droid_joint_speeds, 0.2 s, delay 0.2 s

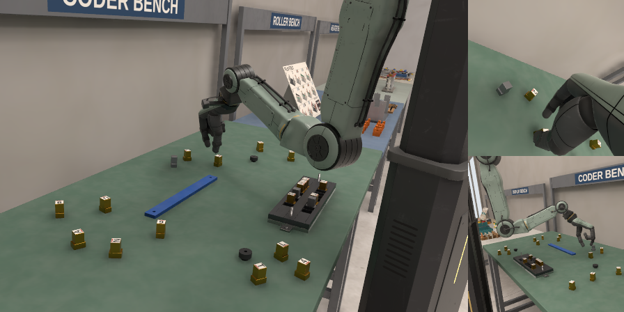R joints 5 0 111 -11 -72 5, 579 -69 938, 2 -13 -99, 98 -21 5, 15, tips 20 32 149, 21 80 150, 8 53 90, -13 49 79. Torso joints 765. Base. Camera -369 796 1323, 67 -68 -31, -69 -72 9

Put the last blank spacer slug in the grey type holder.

[-0.47, 0.41, -0.59, -0.60, -0.29, 1.10, 0.87, 0.000, 0.000, 0.000, 0.000, 0.000, 0.000, 0.000, 0.000, 0.000, 0.000, 0.000, 0.000, 0.000, 0.000, 0.000, 0.00]
